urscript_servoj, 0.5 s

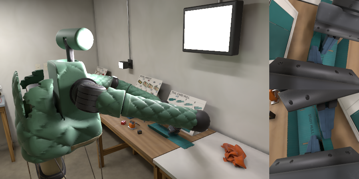R joints 74 30 -105 86 -67 33 -56, 792 35 17, -1 68 -73, 100 2 1, 0. L joints 74 34 -99 86 -81 47 -45, 831 42 38, 2 -50 -86, -100 -2 -1, 0. Torso joints 844. Base. Camera -206 -1162 832, 48 83 -27, 86 -51 -4
servoj([1.2835, 0.5305, -1.8356, 1.5089, -1.1617, 0.5749, -0.9794]) # right
rq_move(255) # right
servoj([1.2860, 0.5876, -1.7338, 1.4957, -1.4222, 0.8137, -0.7864]) # left
rq_move(255) # left
set_torso([0.844])
set_base([0.000, 0.000, 0.0000])

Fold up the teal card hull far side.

servoj([1.2819, 0.5263, -1.8427, 1.5045, -1.1667, 0.5740, -0.9748]) # right
servoj([1.3422, 0.6456, -1.7542, 1.5594, -1.4172, 0.8606, -0.7675]) # left
rq_move(254) # left
set_base([0.000, 0.000, 0.0006])
